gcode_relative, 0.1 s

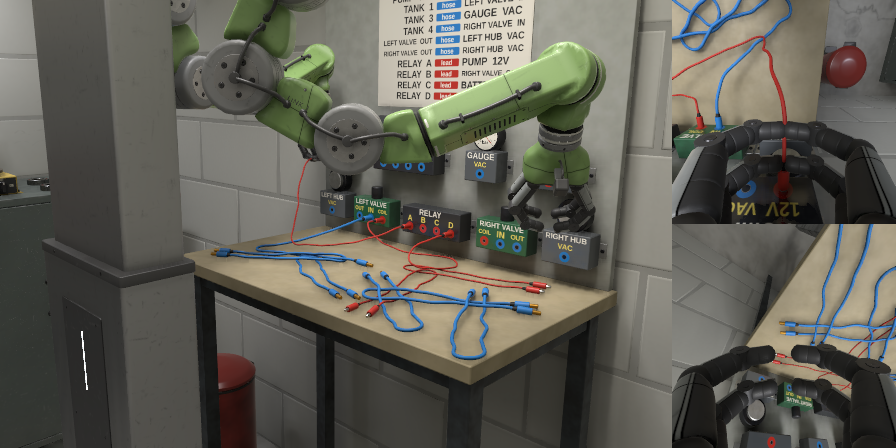R 405 -417 179, 33 24 -91, -58 82 0, 13, tips 18 -15 130, 18 14 130, -18 15 130, -18 -14 130. L 598 331 200, 0 0 -100, 1 100 0, 0, tips 19 5 130, 18 -5 130, -18 -8 130, -18 8 130. Base. Camera -513 -889 395, 68 70 -21, 72 -69 0

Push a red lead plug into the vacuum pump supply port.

T1 G91 G1 X0.0 Y0.0 Z0.0 A0.0 B0.0 C0.0 S13.6
T2 G91 G1 X4.0 Y-0.6 Z0.3 A0.0 B0.0 C0.0 S0.6
